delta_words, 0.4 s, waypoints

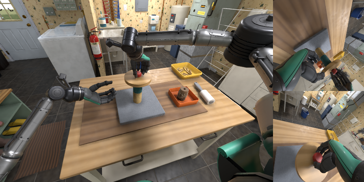R 8 304 482, 0 100 1, 42 -1 91, 30, tips 13 24 124, 22 69 125, 3 70 126, -13 63 122, -28 65 109. L -124 333 402, 86 -13 49, -3 -98 -20, 42, tips 15 -18 124, 21 -75 125, 4 -75 125, -13 -76 122, -27 -77 109. Base. Head -19 40. Camera 555, 1 67 74, 100 -1 0

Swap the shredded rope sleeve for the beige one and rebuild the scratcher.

R left 1 cw 1 close 15t502502499i500498499m500499500r500500500l500500500 L left 2 tipaway 0t500500500i500500500m500500500r500500500l500500500 B500500500 E500500
